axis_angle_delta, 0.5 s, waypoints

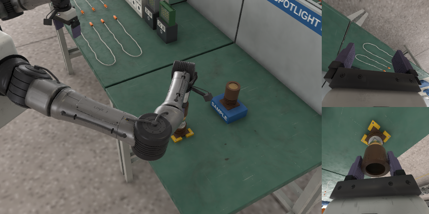R 444 -498 153, 0 1 -100, -93 -36 0, 57. L 442 78 272, 0 0 -100, 0 100 0, 94. Base. Camera -301 -933 1062, 56 40 -73, 58 -81 0

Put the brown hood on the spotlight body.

right position: 0.0 0.0 -1.5; rotation: -0.19 -0.12 -0.98 0.1; gripper: 4.8
left position: 0.0 0.0 0.0
base: 0.0 0.0 0.0
